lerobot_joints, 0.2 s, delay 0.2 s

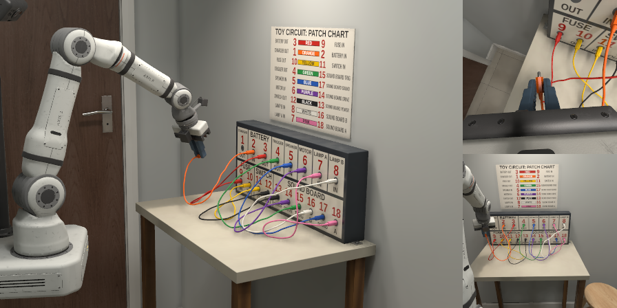R joints -31 11 109 14 32 -26, 524 310 161, 33 35 -87, 73 -69 0, 12. Torso joints 359. Base. Camera 327 -1771 592, 14 97 -20, 99 -14 1
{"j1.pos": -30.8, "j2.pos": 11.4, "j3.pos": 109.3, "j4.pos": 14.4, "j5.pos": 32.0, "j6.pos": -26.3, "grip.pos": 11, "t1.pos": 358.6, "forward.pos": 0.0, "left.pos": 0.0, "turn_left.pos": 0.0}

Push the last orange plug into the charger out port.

{"j1.pos": -32.6, "j2.pos": 21.0, "j3.pos": 93.5, "j4.pos": -3.4, "j5.pos": 36.1, "j6.pos": 6.1, "grip.pos": 0, "t1.pos": 358.6, "forward.pos": 0.0, "left.pos": 0.0, "turn_left.pos": 0.0}
